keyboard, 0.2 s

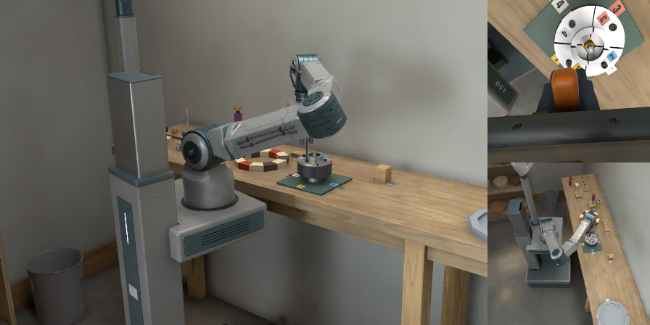R 168 572 1881, -1 100 0, 97 1 22, 17. Base. Camera 720, -1 32 95, 100 4 0

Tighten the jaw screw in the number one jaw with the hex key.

> a1 f1 q23 x17
